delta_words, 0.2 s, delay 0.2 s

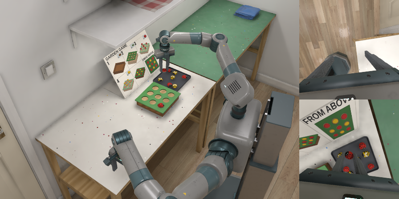R 76 1321 1680, 0 100 0, 94 0 35, 34. L -128 1218 774, 0 100 0, -80 0 60, 128. Base. Camera 1390, -1 69 72, 100 2 0

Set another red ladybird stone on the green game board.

R left 51 up 25 near 102 tipaway 0 close 9 L right 0 B500500500
